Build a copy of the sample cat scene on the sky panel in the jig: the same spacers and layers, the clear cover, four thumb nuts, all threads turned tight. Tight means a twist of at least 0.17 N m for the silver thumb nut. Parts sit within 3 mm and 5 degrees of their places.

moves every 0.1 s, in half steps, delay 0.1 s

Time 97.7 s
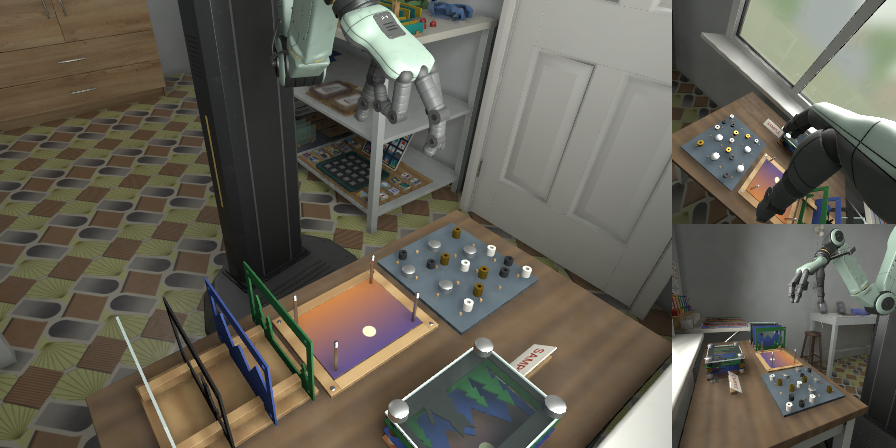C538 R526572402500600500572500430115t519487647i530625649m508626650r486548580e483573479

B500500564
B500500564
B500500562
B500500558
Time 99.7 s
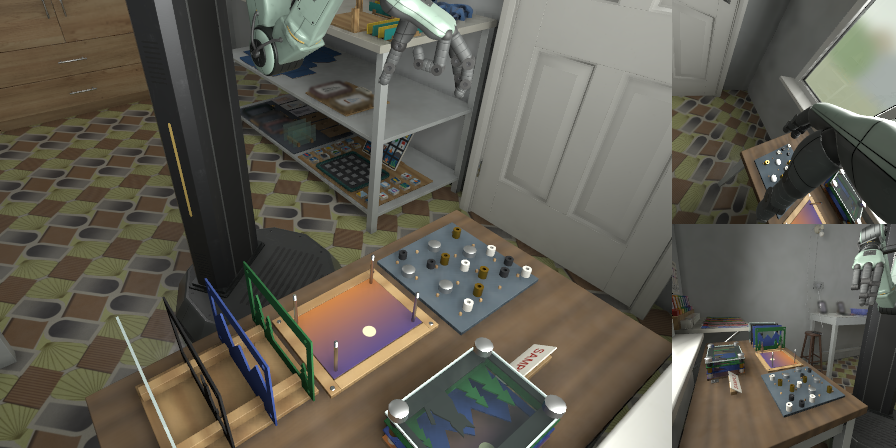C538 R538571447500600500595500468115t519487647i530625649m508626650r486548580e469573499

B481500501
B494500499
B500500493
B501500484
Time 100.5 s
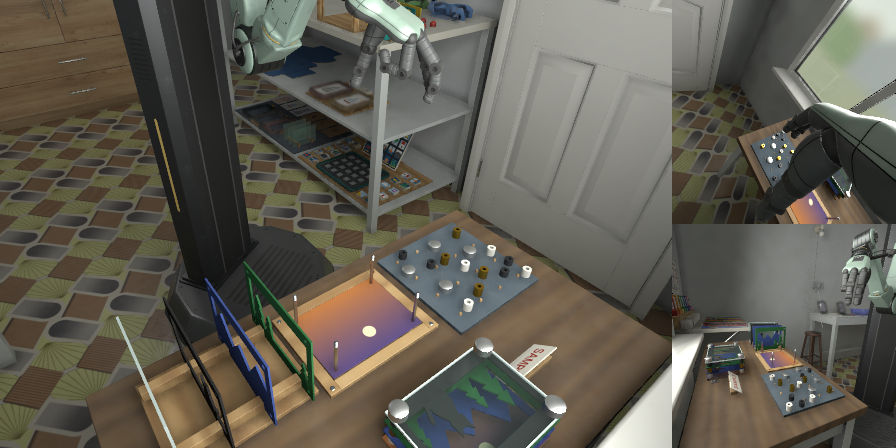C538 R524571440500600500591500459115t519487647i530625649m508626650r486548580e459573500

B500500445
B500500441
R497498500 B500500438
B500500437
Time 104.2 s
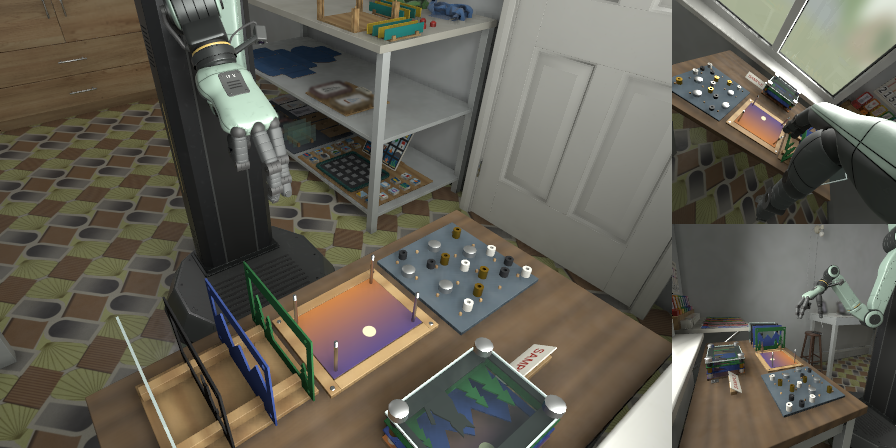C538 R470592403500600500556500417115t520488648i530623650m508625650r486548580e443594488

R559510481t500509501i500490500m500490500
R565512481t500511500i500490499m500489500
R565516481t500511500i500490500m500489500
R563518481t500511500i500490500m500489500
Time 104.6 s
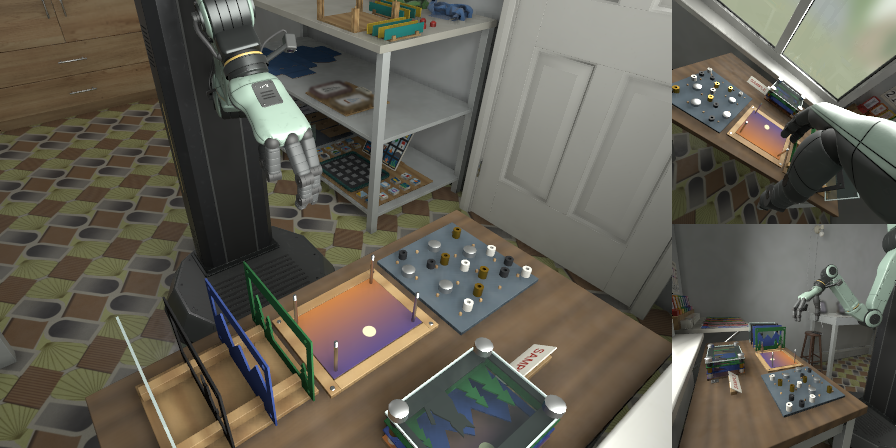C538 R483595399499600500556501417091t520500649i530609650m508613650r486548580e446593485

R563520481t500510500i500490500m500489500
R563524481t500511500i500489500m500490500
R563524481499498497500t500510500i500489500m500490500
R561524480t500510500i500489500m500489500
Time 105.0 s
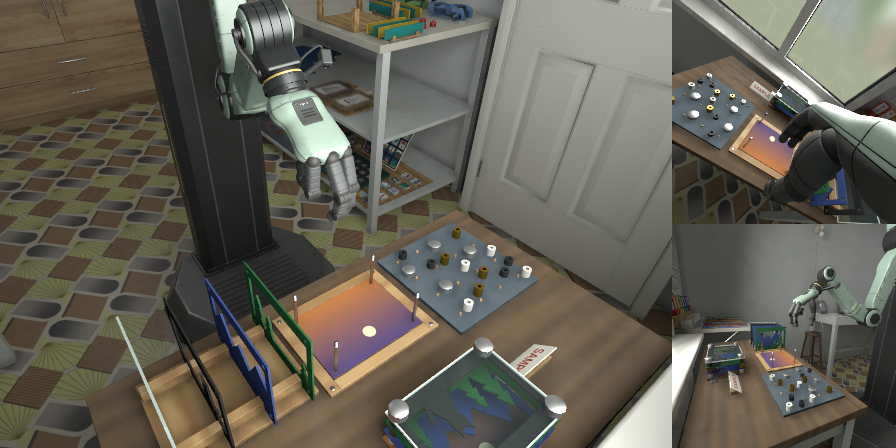C538 R497600394499600501556501417065t520513649i530596650m508599650r486548580e451592482

R561526480t500510500i500489500m500489500
R561528482t500509500i500489500m500489500
R561528482t500510500i500489500m500489500
R561530482t500510500i500494500m500489500
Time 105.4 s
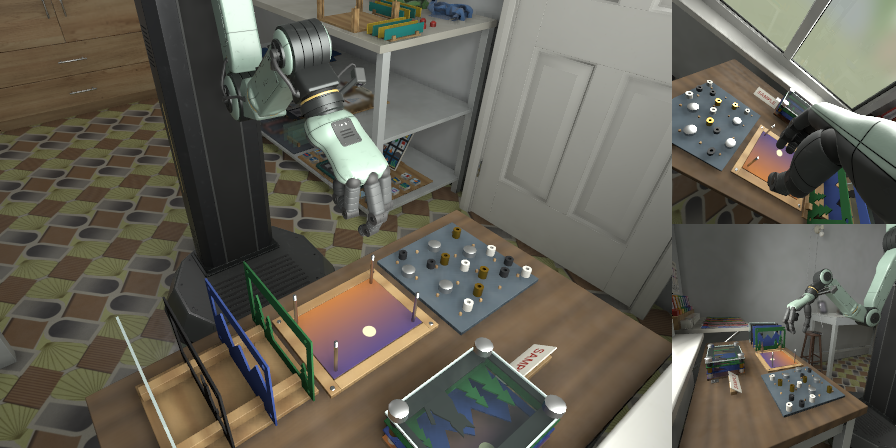C538 R511606390500600501557501418039t520525649i530581650m508585650r486548580e455591478

R559530480t500510500i500496500m500495500
R559530481t500504500m500496500
R559530481498498499500t500504500
R559532481t500505499i500497499m500496499r500500499
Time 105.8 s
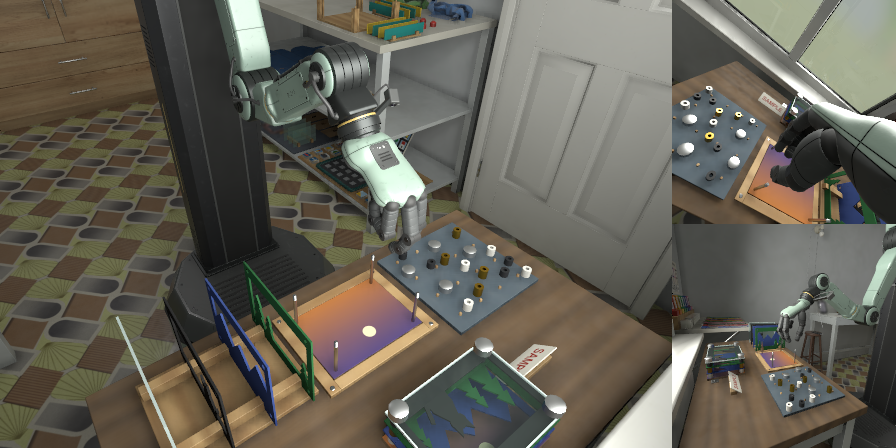C538 R525612386500600500557501418023t520534649i530576650m508577650r486548580e460589475

R559532481t500502500i501500500m501500500r500501500
R559532481m500501500
R559532481i500501500
R556534483
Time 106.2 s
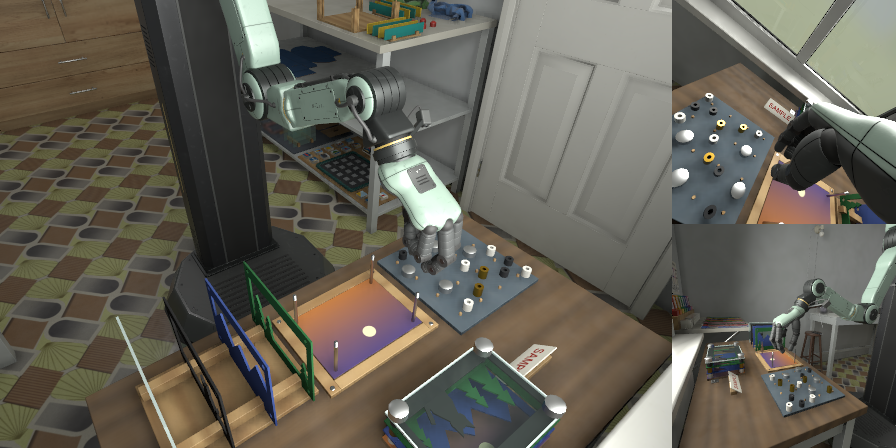C538 R538620382499600500558501418020t520537649i531575650m508576650r486549580e467586470

R557534481r500499500
R557532481
R554532482
R542526487500498500500
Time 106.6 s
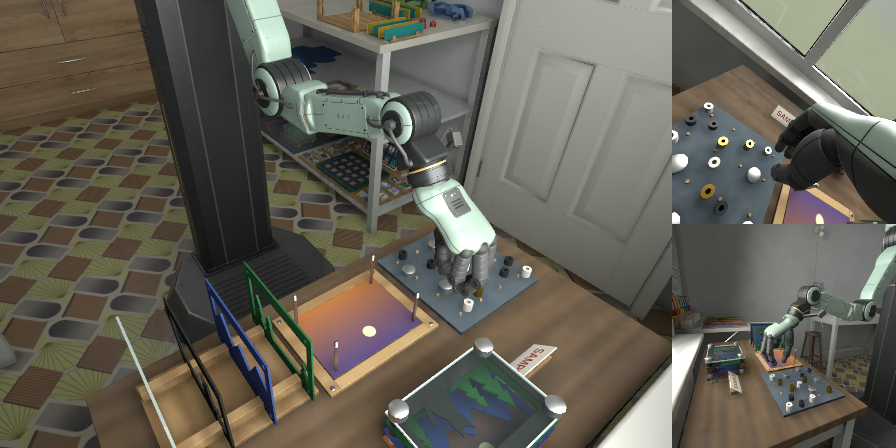C538 R551627378499600500558501418020t520536649i531575650m508576650r486548580e474582465

R528516490
R515508494499500497500
hold
hold
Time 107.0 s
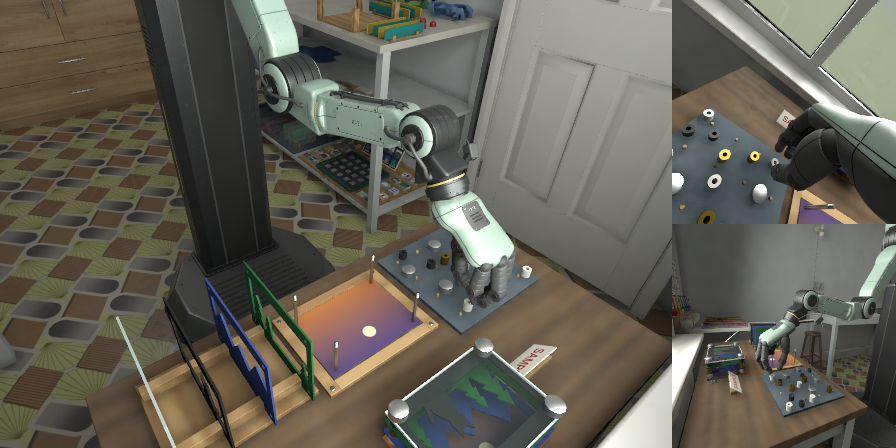C538 R556630376499600501558501419020t520536649i531575650m508576650r486548580e479578462

hold
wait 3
R498500499
hold
hold
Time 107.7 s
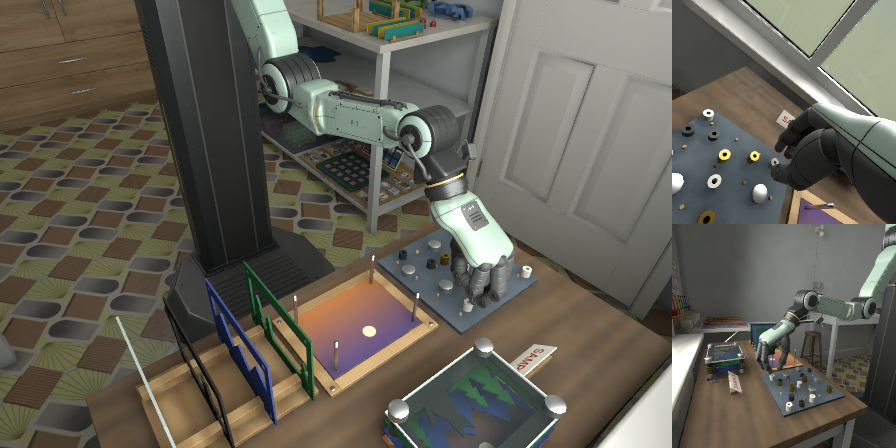C538 R556630376500600500558500419020t520536649i531575650m508576650r486548580e478579462

hold
R501510498
R501524496
R501532498
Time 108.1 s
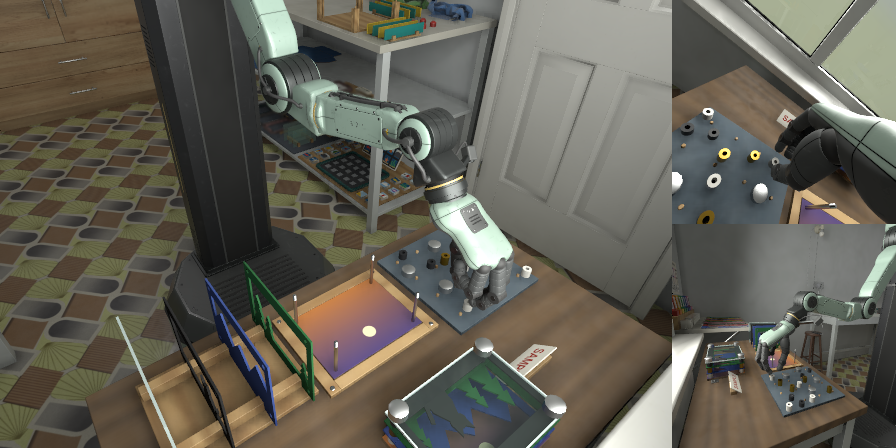C538 R556632376500600500558500419020t520536649i531575650m508576650r486548580e478579462

R500534500
R500526500
R500514500
R500506500
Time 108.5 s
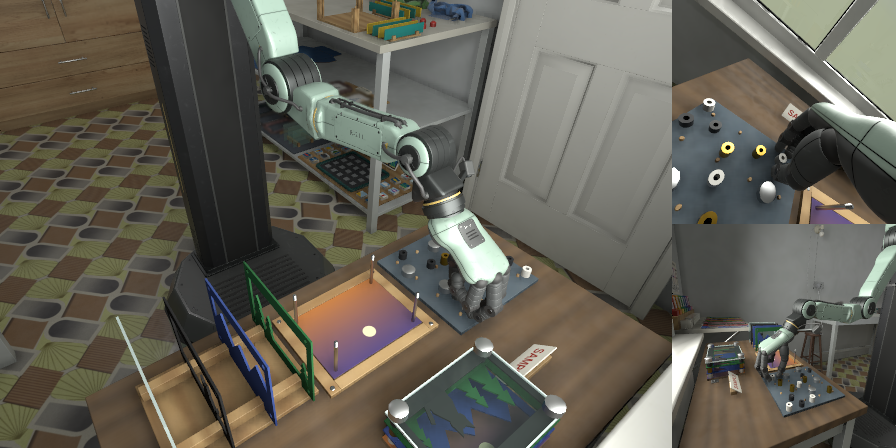C538 R556638375500600500558500419020t520536649i531575650m508576650r486548580e479578462

hold
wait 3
R500500500
R500496500t500503500i500499500m500498500
Rt500506500i500496500m500495500
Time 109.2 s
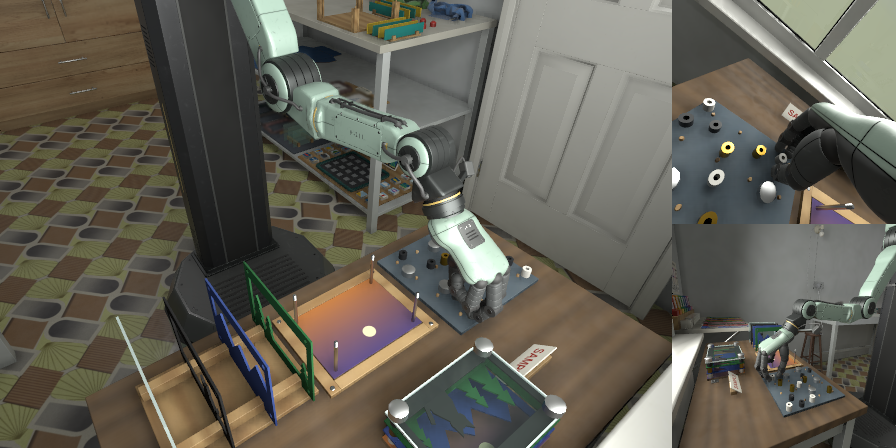C538 R556638375500600500558500419020t520536649i531575650m508576650r486548580e479578462

hold
Rt500505500i500495500m500495500
Rt500505500i500495500m500495500
Rt500505500i500495500m500495500
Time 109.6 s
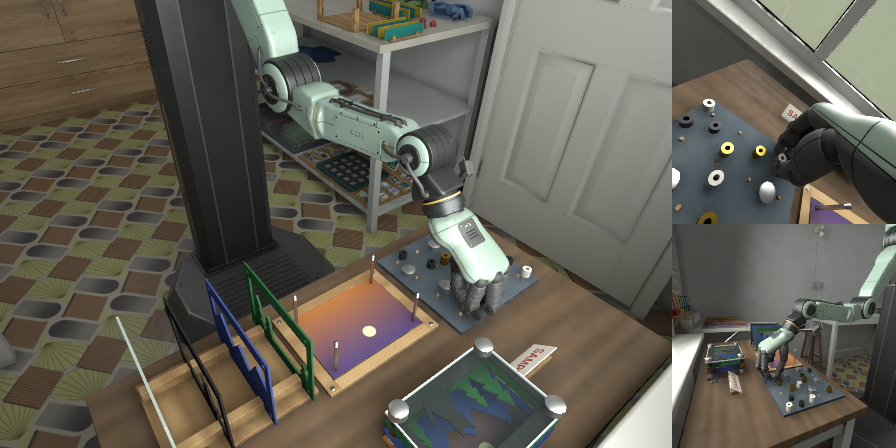C538 R556638375500600500558500419010t520542649i531571650m508571650r486548580e479578462

Rt500501500i500499500m500499500
Rt500506498i499498499m500498498r500500499
Rt501511496i499496498m500495497r500500497
Rt501514495i499494498m500494497r500500496
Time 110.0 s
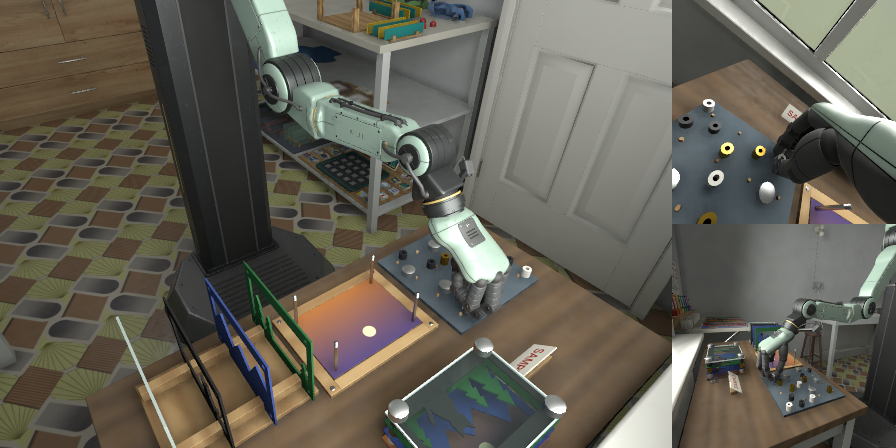C538 R556638375500600500558500419007t520543649i531569650m508569650r486548580e479578462

Rr500500496
Rm499493497r500500496
Ri499493498r500500497
Rr500501497
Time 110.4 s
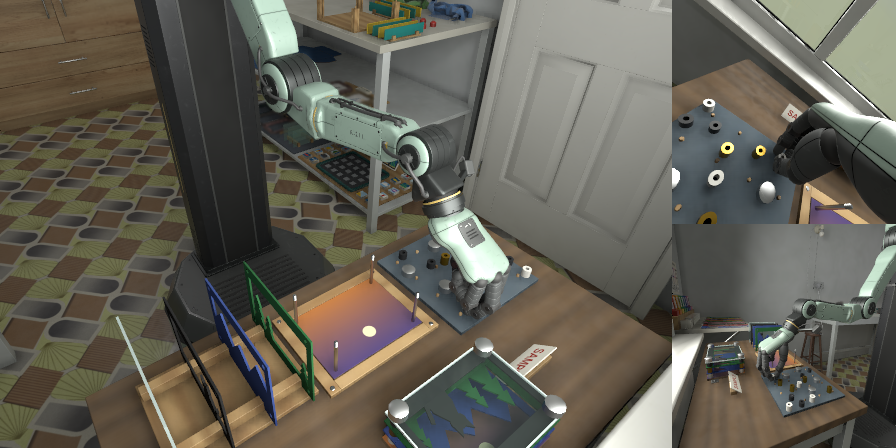C538 R556638375500600500558500419004t520545648i531569650m508569650r486548575e479578462

Rr500501497
Rt500510497i498495498m500494498r500501497
R500498500t500508497m500495498r500501497
R500488500
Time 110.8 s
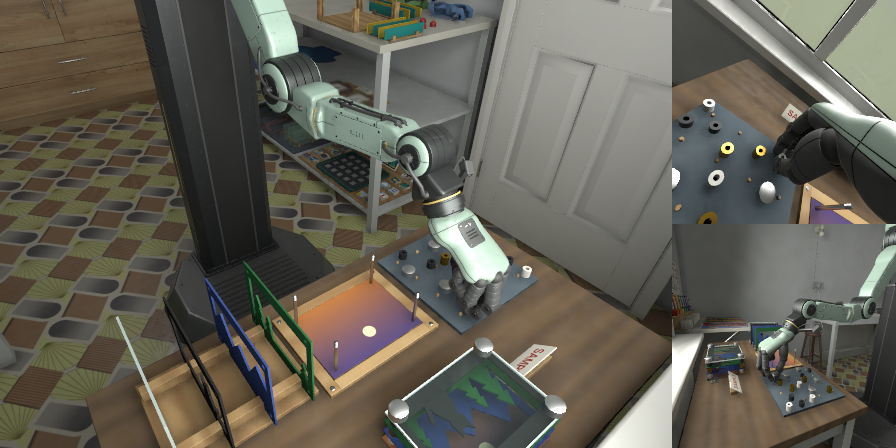C538 R556638375500600500558500419004t520545649i531568650m507569650r486549571e479578462

R495474503m500496498r500501498
R471460511r500502499
R443452521
R424452527
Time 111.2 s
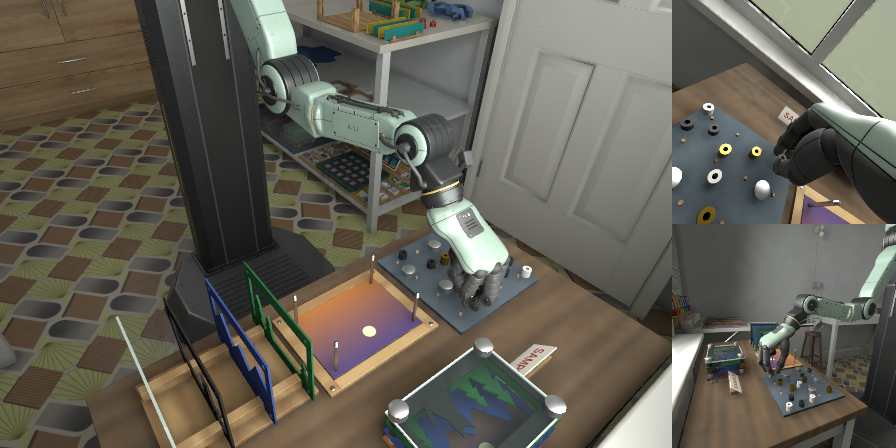C538 R554632376500600500558500419005t520544648i530568650m508568650r486551568e476580464

R413456533t500511497m500495498r500500499
R408462535t501513496i499494498
R409466533m500494498
R412472532
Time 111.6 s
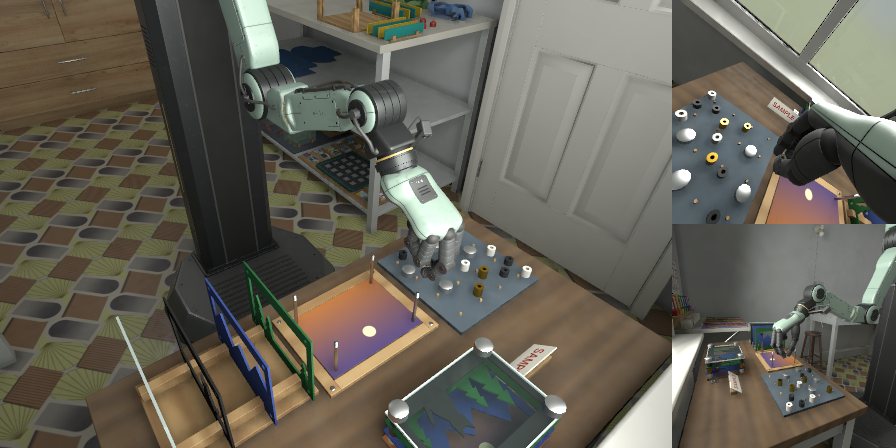C538 R535622383501600499558499419004t520545648i530568650m508568650r486552567e465587473

R419478530m500494497
R443486521
R465494512
R484500505
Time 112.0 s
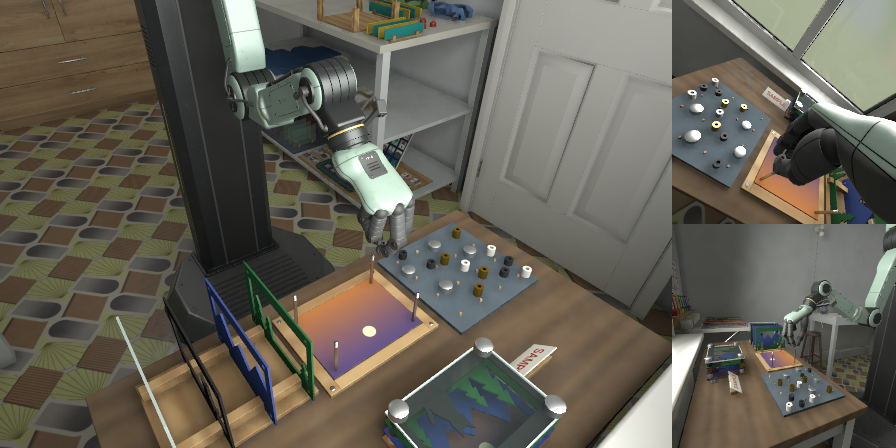C538 R519617390501600499558499419004t520545648i530568650m508568650r486552567e456591481

R495500503
hold
hold
hold
R499512497
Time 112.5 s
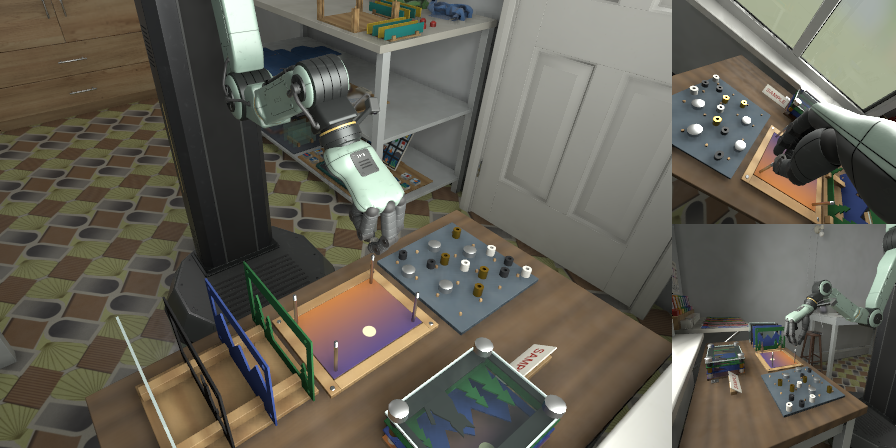C538 R517617391500600500558500419004t520545648i530568650m508568650r486552567e455591481

R499522497
R498524499
R497524501
R499534502
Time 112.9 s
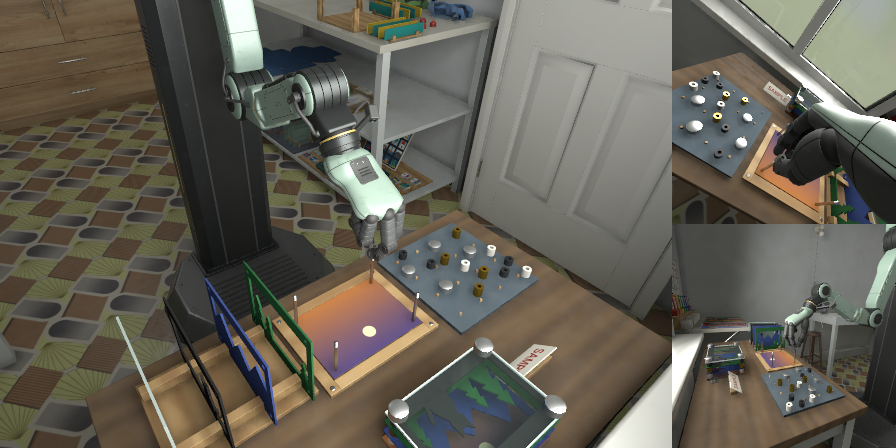C538 R516621390500600500558500419004t520545648i530568650m508568650r486552567e455592482

R500546500
R500558500
R500562500
R500546500
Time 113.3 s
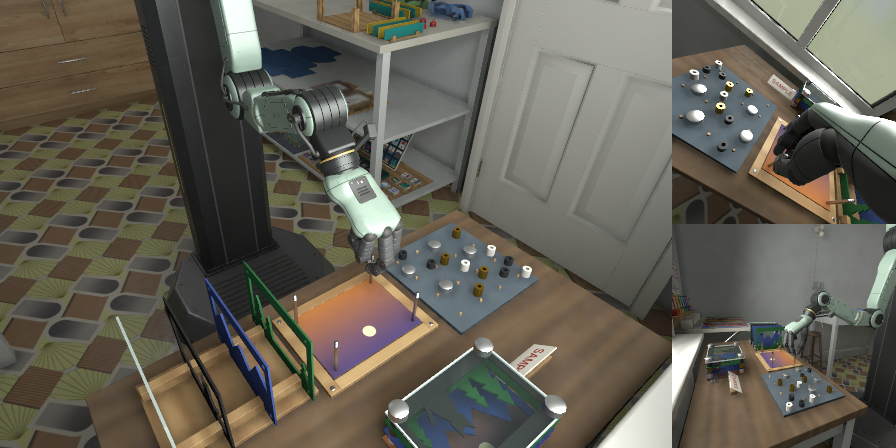C538 R516630390500600501558501419004t520545648i530568650m508568649r486552567e453592484

R500528500
R500512500
hold
R500500500
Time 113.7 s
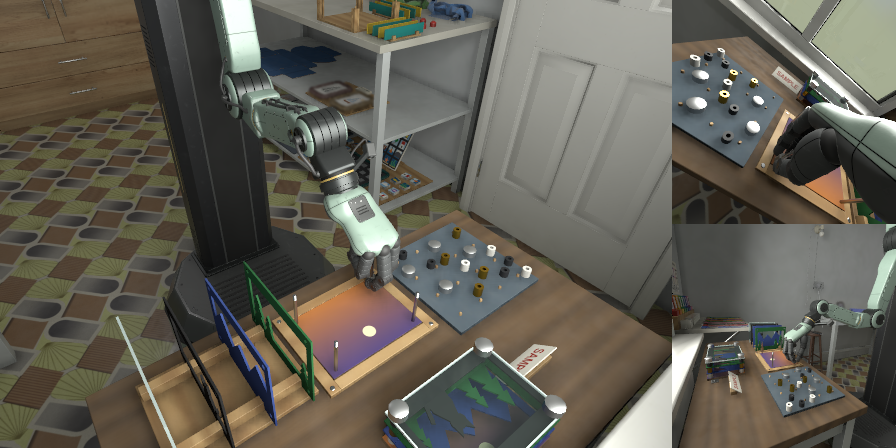C538 R516638390500600500558500419004t520545648i530568650m508568649r486552567e453593486

hold
Rt500510497i499495498m500496498
Rt500503499i500498499m500499499
Rt500499500i500501500m500501500
hold
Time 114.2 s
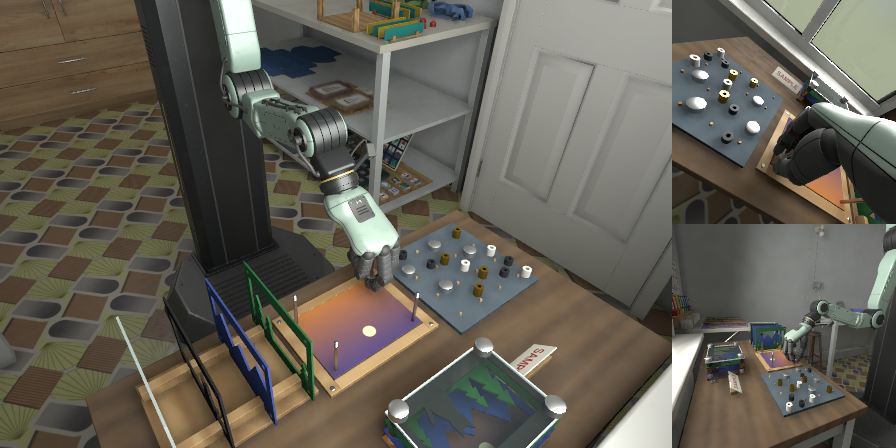C538 R516638390500600500558500419006t520544649i531569650m508569649r486552567e453593486

Rt500499500i500501500
Ri500501500m500501500
Rt500497500i500503500m500503500
Rt500494500i500506500m500507500r500499504
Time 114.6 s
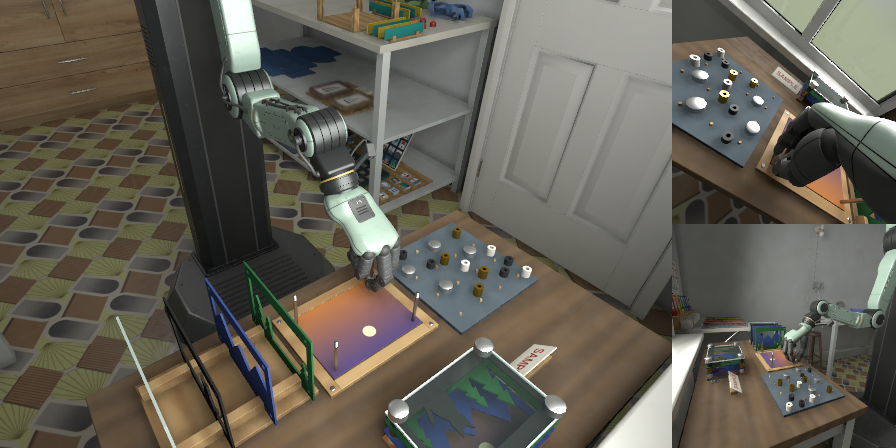C538 R516638390500600500558500419009t520542649i531570650m508570650r486552567e453593486

Rr500499506
Ri500503500m500503500r500499507
Rt500499500r500499507
Rr500499506
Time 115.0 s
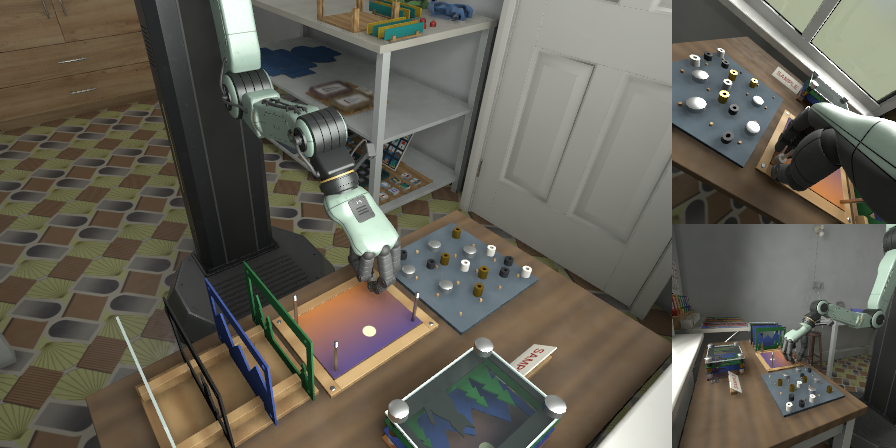C538 R516638390500600500558500419020t520537649i531576650m508576650r486550574e453593486

R500498500r500499504
R500486500r500499502
R500470500r500499501
R500444500
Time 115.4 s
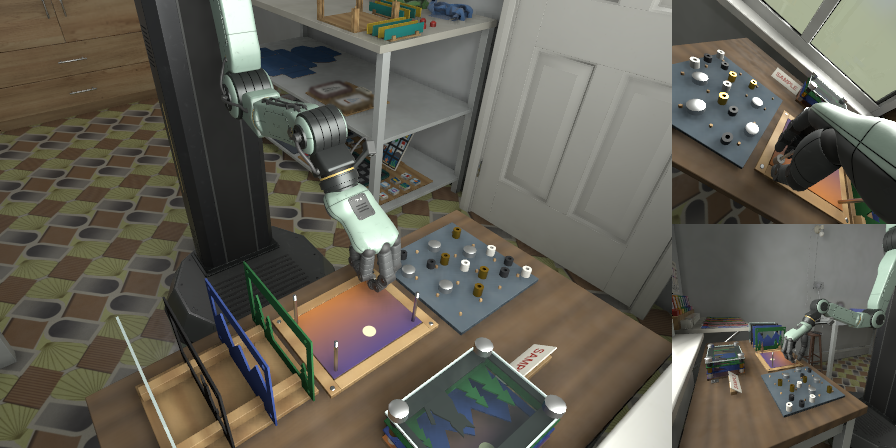C538 R516636390500600500558500419020t520536649i531576650m508576649r486549579e453593486

R502426501500504500500
R516436503500518500500
R534460507502534501500
R549482510502546501500
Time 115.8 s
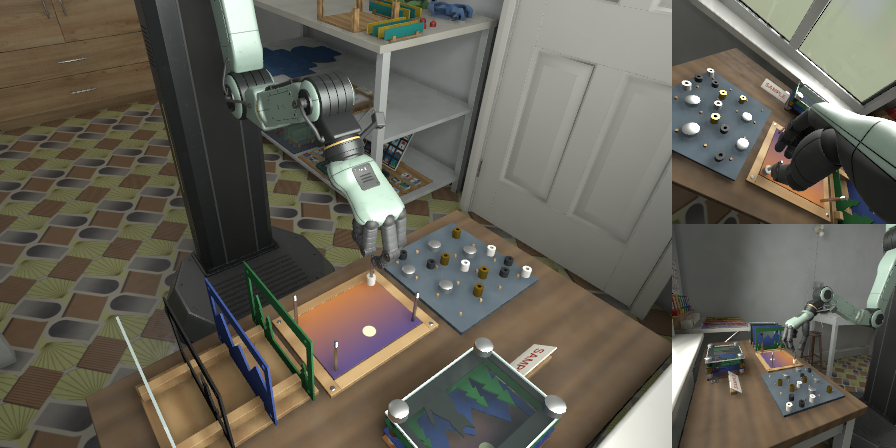C538 R518622391500600500550500413020t520536649i531576650m508576649r486548579e455592484

R559496513499550502500
R566504516499554502500
R570506517500556500500
R573510516500554500500
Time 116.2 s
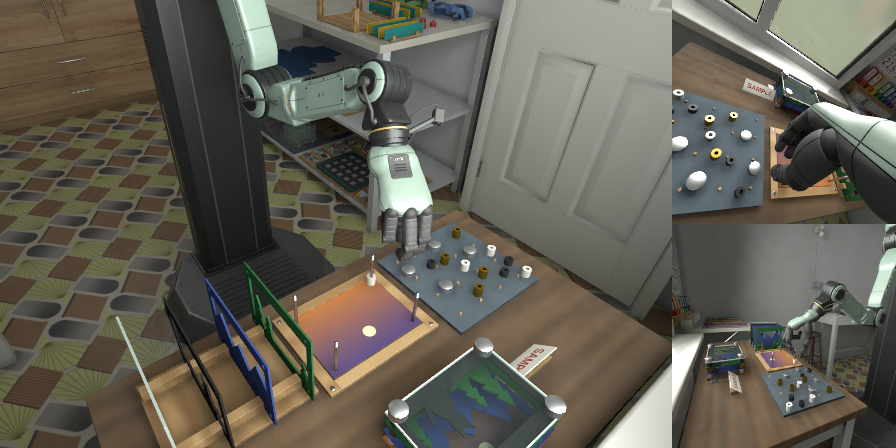C538 R532622394500600500512500401020t520536649i531576650m508576649r486548579e464590481

R573512516500554500500
R569514514500554500500
R565514513500552500500
R559514513500548500500
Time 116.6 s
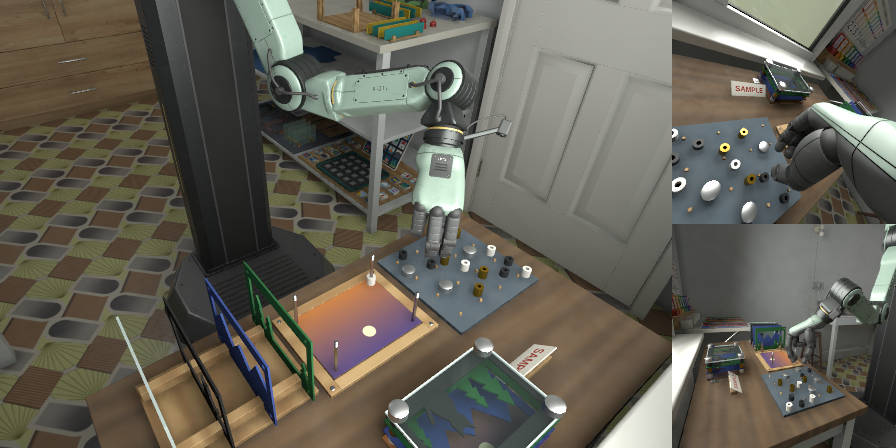C538 R547625397500600500470500404020t520536649i531576650m508576649r486548579e480583477

R553516511500542500500
R547516509500540500500
R537514508500536500500
R529512507500530500500
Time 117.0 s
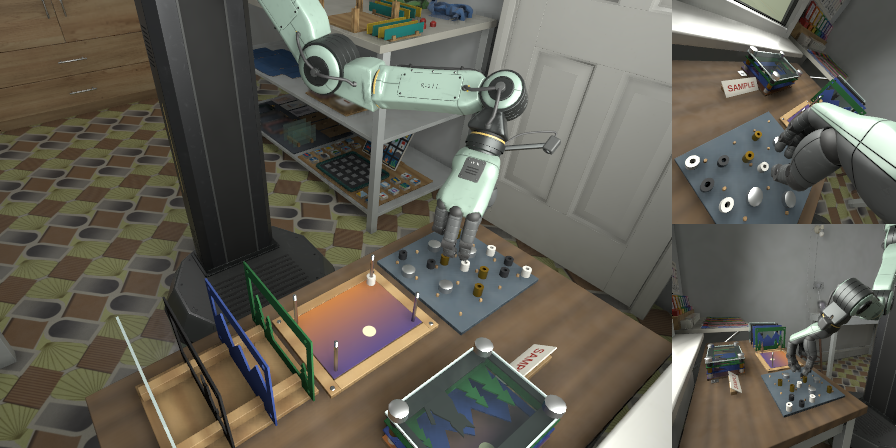C538 R559628399500600500441500419020t520536649i531576650m508576649r486548579e498572471

R518510504500520500500
R508504501500512500500
R502502501
hold
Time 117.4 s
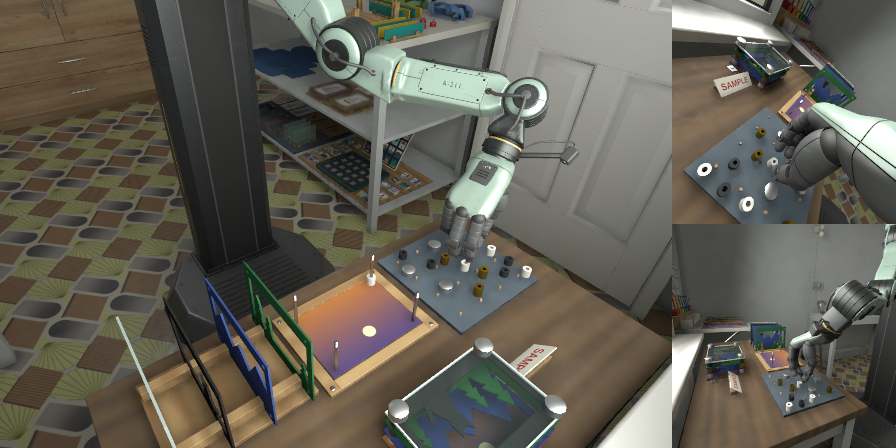C538 R562630400499600499430499429020t520536649i531576650m508576649r486548579e506563468

hold
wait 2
R498508499
R499516497
R497524495
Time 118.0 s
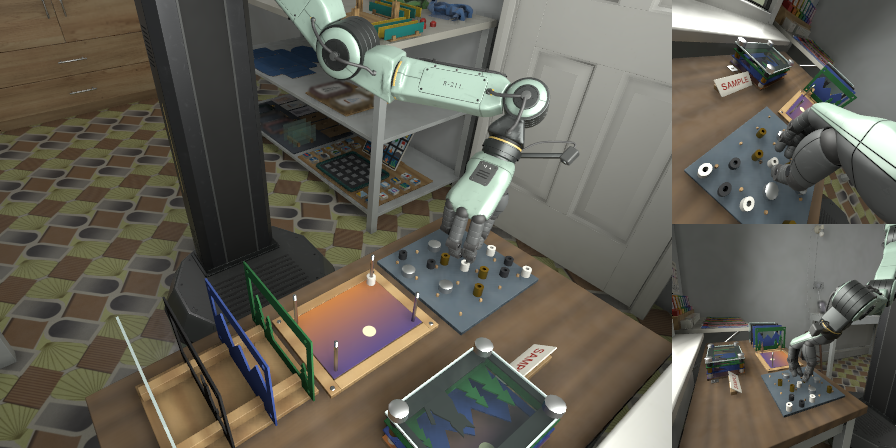C538 R562631400500600500430499428020t520536649i531576650m508576649r486548579e507563468

R497530495
R498528499
R500518500501500498500
R500508500
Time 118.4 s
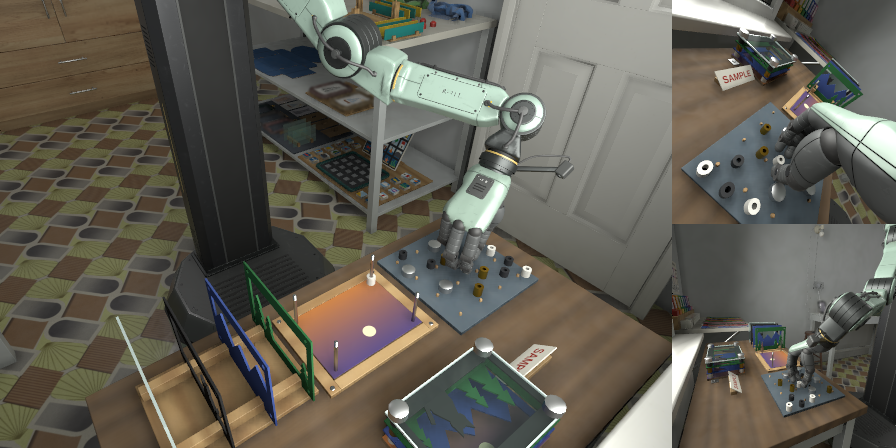C538 R562637399499600500430499428020t520536649i531576650m508576649r486548579e507562467

R500502500
hold
Rt500504500i500497500m500497500
Rt500505500i500495500m500496500
Rt500505500i500495500m500496500
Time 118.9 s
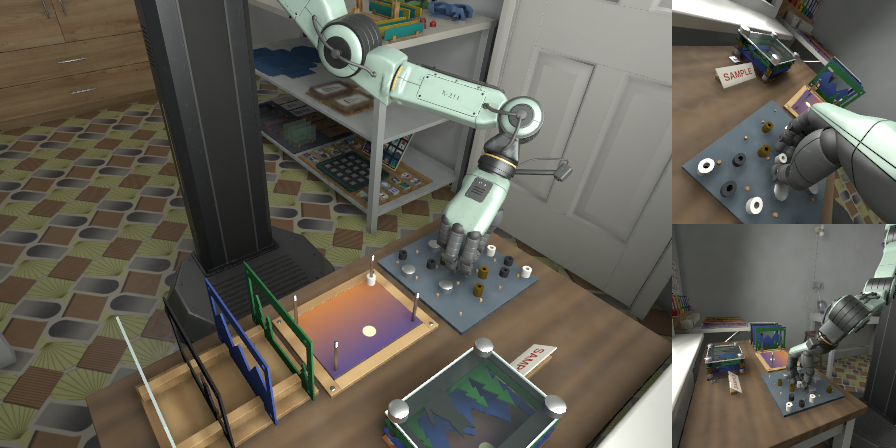C538 R562638399500600500430500428019t520537649i531575650m508575650r486548579e507562467

Rt500505500i500495500m500496500
Rt500504500i500495500m500496500
Rt500504500i500495500m500495500
Rt500501500i500499500m500499500
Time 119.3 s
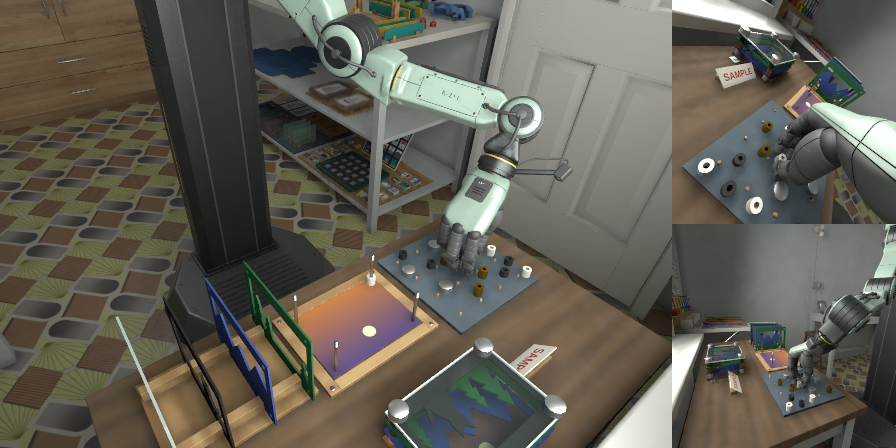C538 R562638399500600500430500428008t520543649i531569650m508571650r486548579e507562467

Rt500506498i499498499m500498499r500500499
Rt501511496i499496498m500497498r500500497
Rt501514495i499494497m500495497r500500496
Rt501512496
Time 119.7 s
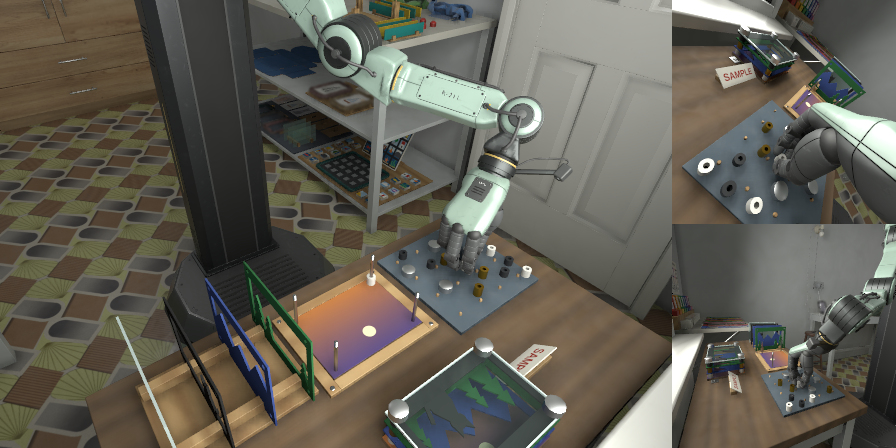C538 R562638399500600500430500428006t520544649i531568650m508570650r486548578e507562467

Ri498493498m499493497r500500497
Rr500500497
Rr500500497
Rm500494498r500501497
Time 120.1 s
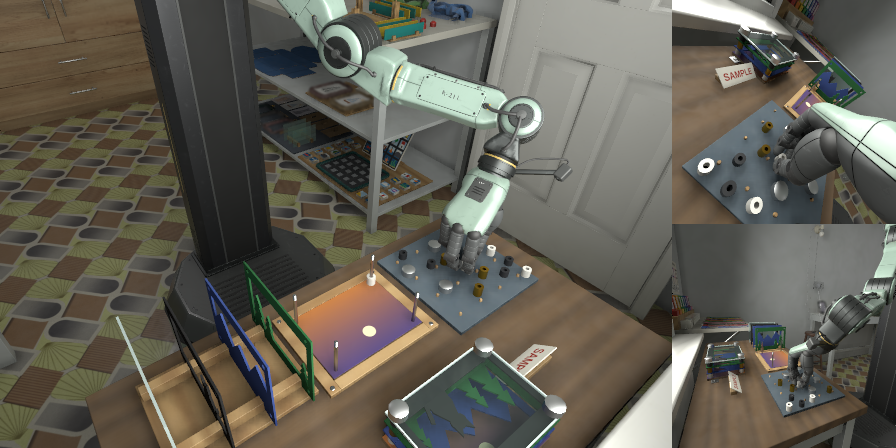C538 R562638399500600500430500428004t520545648i531568650m508569649r486548574e507562467

hold
R500492500m500495498r500501497
R500480500
R487468487
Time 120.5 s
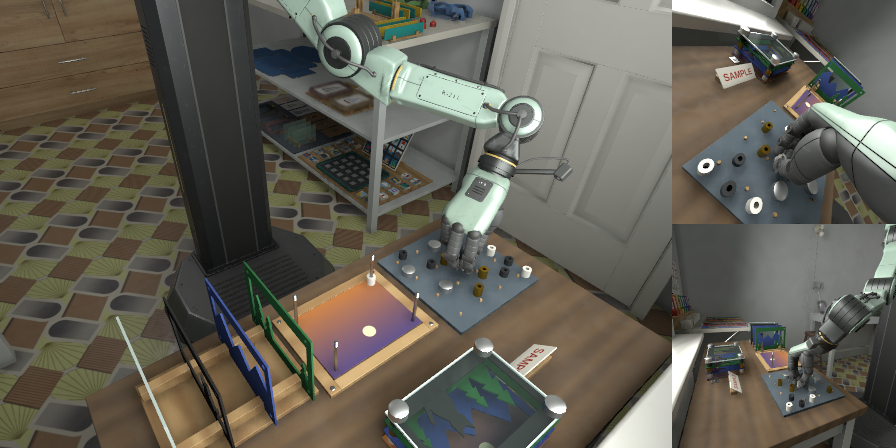C538 R562637399500600500430500428004t520545648i530568650m508569650r486549570e507562467

R467458466t500510497i499494498r500501498
R450454448t499508498i499495498m500496498
R441454436t500510497i499494498m500495498r500502499
R436458433t500512497
